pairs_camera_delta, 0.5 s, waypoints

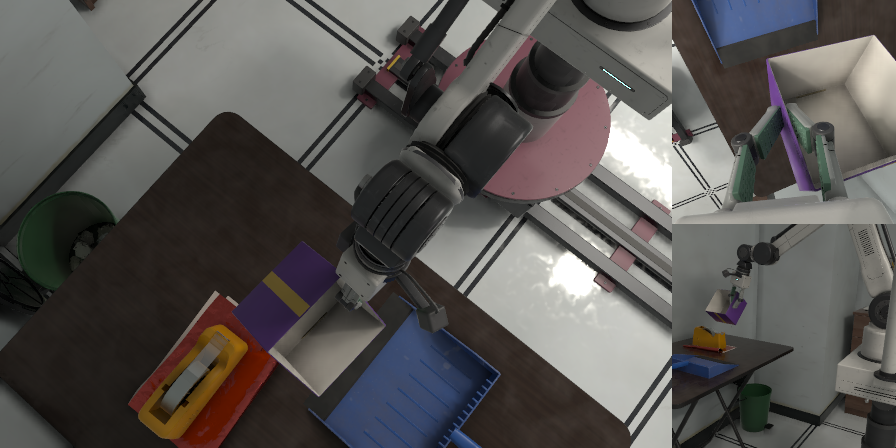R 28 92 840, -14 42 89, -68 61 -40, 3. Camera 1877, -1 -21 -98

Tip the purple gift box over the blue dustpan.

position x=+72 y=+60 z=+68 rotation rx=+16.5 ry=-18.5 rz=-0.1 grip=-3
